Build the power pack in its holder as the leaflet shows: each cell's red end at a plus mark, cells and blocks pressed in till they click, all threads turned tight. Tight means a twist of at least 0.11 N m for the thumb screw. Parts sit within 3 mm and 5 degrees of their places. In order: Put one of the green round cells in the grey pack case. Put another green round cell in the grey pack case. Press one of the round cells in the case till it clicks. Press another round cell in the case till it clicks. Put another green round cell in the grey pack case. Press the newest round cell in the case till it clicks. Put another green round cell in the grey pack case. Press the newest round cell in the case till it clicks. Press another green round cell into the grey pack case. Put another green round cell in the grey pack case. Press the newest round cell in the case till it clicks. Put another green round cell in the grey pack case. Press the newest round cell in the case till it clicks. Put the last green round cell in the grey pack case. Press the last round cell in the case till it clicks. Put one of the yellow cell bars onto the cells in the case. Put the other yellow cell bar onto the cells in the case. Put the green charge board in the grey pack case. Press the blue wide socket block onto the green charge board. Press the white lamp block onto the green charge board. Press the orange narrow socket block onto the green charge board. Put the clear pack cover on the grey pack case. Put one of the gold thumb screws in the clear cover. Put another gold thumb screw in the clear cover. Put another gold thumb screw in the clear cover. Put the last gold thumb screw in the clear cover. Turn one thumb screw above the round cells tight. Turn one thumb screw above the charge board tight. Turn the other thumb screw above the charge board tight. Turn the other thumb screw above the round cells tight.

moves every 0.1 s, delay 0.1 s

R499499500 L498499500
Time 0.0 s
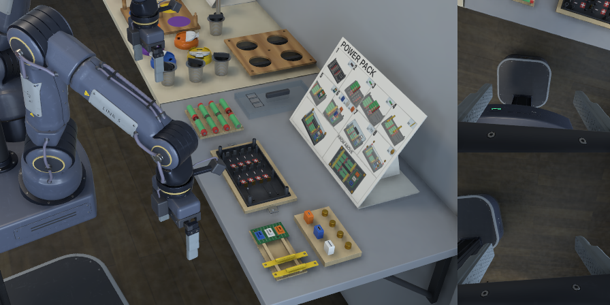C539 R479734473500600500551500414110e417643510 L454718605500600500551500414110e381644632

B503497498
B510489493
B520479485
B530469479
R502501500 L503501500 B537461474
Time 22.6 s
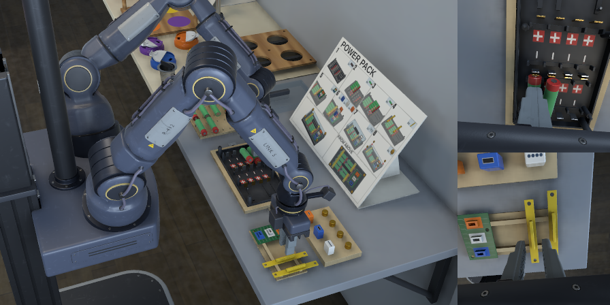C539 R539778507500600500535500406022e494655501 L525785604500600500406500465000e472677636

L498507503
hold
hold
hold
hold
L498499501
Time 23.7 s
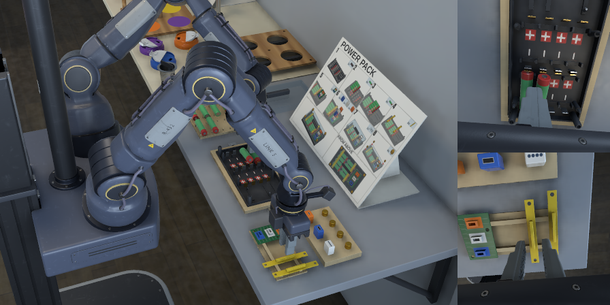C539 R539778507500600500535500406022e494655501 L522781602500600500406500465000e470674635

L495506493
L497507498
L498506501
L498508502
L498510502
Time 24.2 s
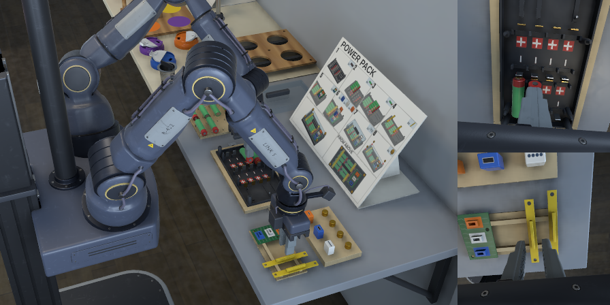C539 R539778507500600500535500406022e494655501 L520783599501600500406501465000e471673633

L498511503
hold
hold
hold
hold
L498499504
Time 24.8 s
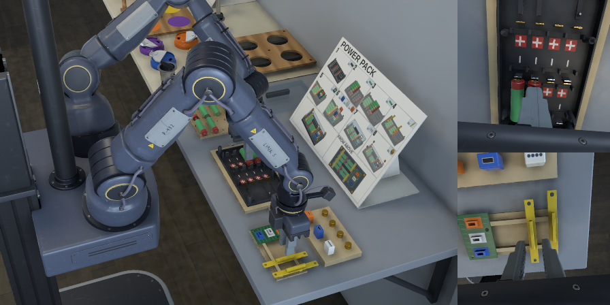C539 R539778507500600500535500406022e494655501 L520786600500600500406500465000e472675633

L496497507
L496499509e496501509
L496502509
L497505506
L498506503
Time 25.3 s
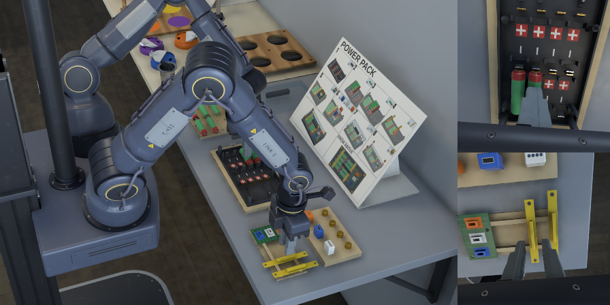C539 R539778507500600500535500406022e494655501 L519786603500600500406500465000e470675636

L498507502
hold
hold
L498498502
L497489503500500500525
L493478508
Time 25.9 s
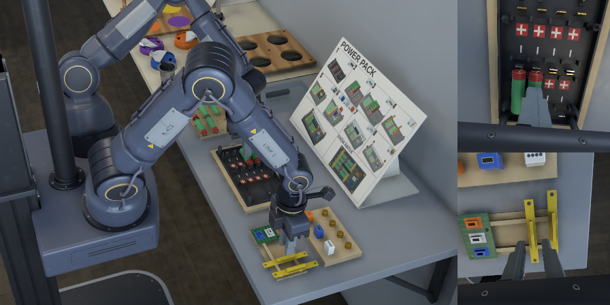C539 R539778507500600500535500406022e494655501 L519786603500600500406500465000e470675637

L488471515
L479480529
L470492543
L465500550
L464502551
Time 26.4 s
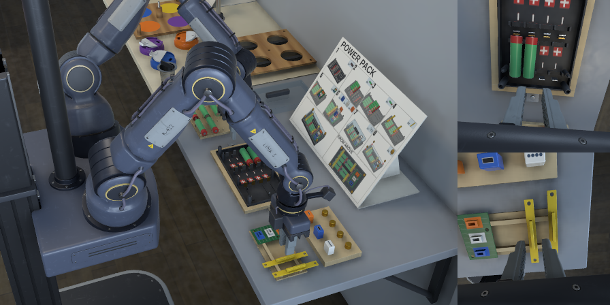C539 R539778507500600500535500406022e494655501 L511777615501600500406500465025e459667644

L465503549
L469502544
L476502534
L484501522
L492500511
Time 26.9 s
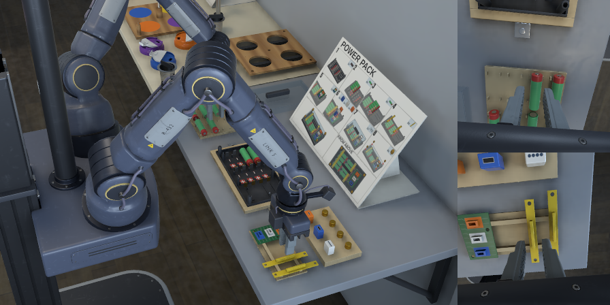C539 R539778507500600500535500406022e494655501 L496778639501600499406500465025e443663655

hold
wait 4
L499499499
hold
hold
hold
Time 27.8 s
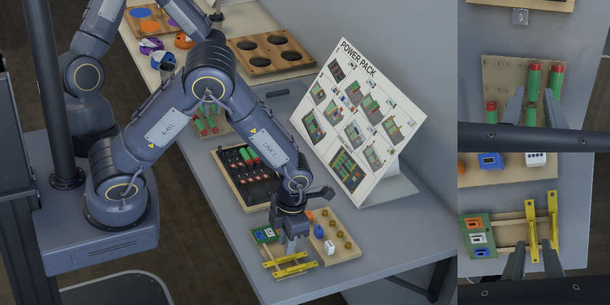C539 R539778507500600500535500406022e494655501 L494778641500600500406500465025e441662655

L499505499
L499511499
L500518499
L500521499
L499519499
L499514499500500500475
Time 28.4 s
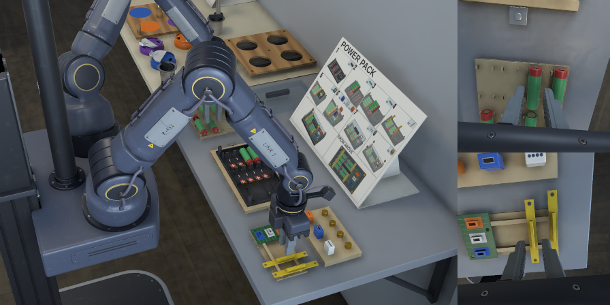C539 R539778507500600500535500406022e494655501 L494785641500600500406500465025e446666656

L499507500
hold
hold
hold
hold
L499489500
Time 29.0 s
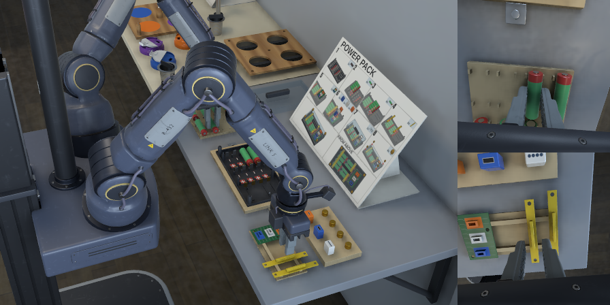C539 R539778507500600500535500406022e494655501 L494789641500600500406500465017e448668656

L500478498
L505470489502500497500
L511469477503500494500
L521479461504500489500
L528490446505500486500e520489466
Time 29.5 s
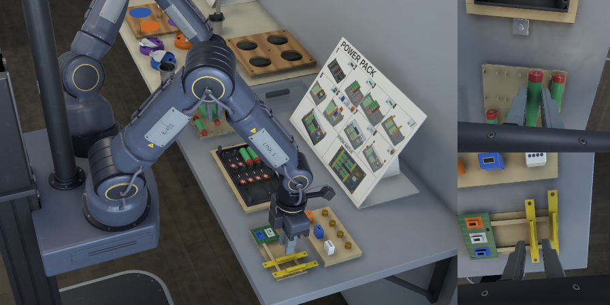C539 R539778507500600500535500406022e494655501 L496778636504600502406505465017e444661652

L531498439506500484500e531492455
L531499439507500484500e532493445
L526506447505500486500
L519514461504500489500
L510520479502500493500
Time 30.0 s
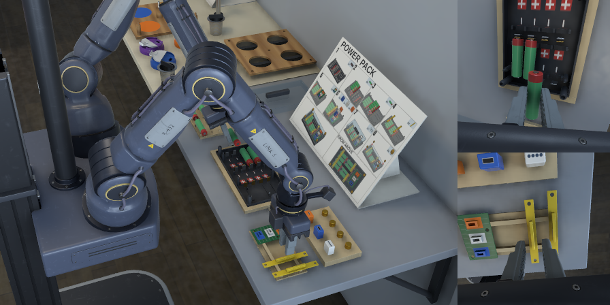C539 R539778507500600500535500406022e494655501 L511777607530595511411532467017e457657628

L503521492
L500514500
L499505501
hold
hold
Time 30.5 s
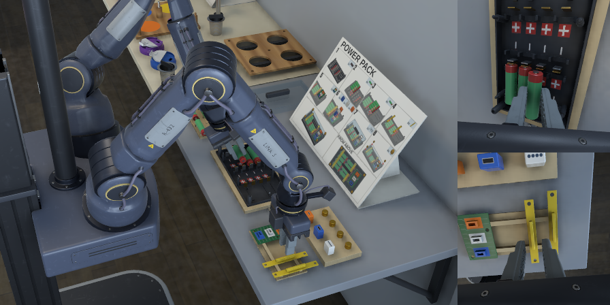C539 R539778507500600500535500406022e494655501 L514785602535593513413538468017e464661618

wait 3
L499499501
hold
hold
L499500501
hold
L499501501
L499504500
L499507500
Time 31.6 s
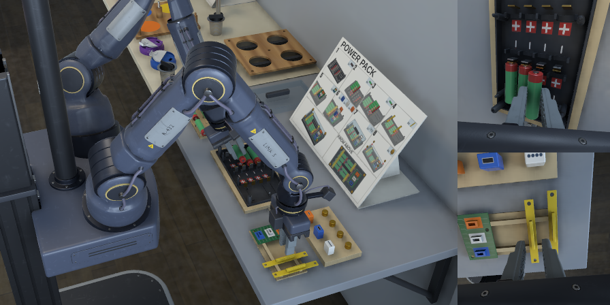C539 R539778507500600500535500406022e494655501 L514785602535593513413538468017e465661618

L499508500
L499506500
hold
hold
L499502500500499500510
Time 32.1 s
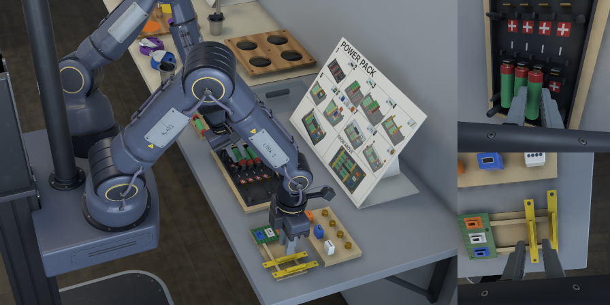C539 R539778507500600500535500406022e494655501 L514788602536593513413538468017e467663617

L499502500500499500508
hold
L499501501
hold
L497497500499500502500
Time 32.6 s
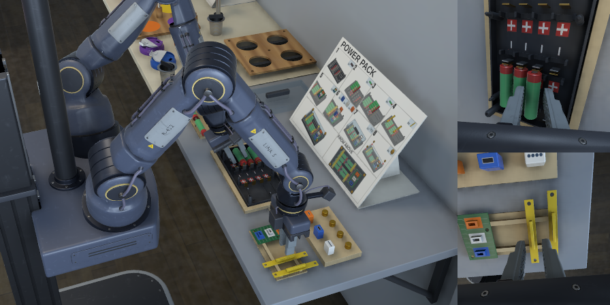C539 R539778507500600500535500406022e494655501 L514788602536592513414538467025e467663616

L495494499499500503500
L494492499497500508500
L492493499494500514500
L492494498492500519500
L491496497492500520500
